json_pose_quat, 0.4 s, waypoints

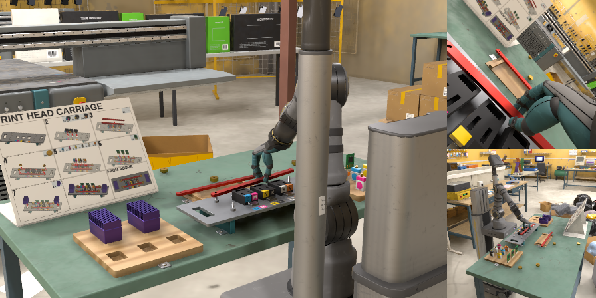R 451 -153 903, 2 -1 -100, 100 4 2, 11, tips 13 26 104, 20 50 106, 6 49 105. Base. Camera -715 790 1390, 79 -55 -26, -57 -82 -1
{"arm": {"position": [0.451, -0.153, 0.903], "rotation": [0.009, 0.693, 0.721, 0.004], "gripper": 0.011, "thumb": [0.013, 0.026, 0.104], "index": [0.020, 0.050, 0.106], "middle": [0.006, 0.049, 0.105]}, "base": [0.000, 0.000, 0.000]}

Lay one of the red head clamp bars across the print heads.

{"arm": {"position": [0.451, -0.152, 0.891], "gripper": 0.000, "thumb": [0.015, 0.046, 0.097], "index": [0.018, 0.039, 0.102], "middle": [0.005, 0.039, 0.101]}}
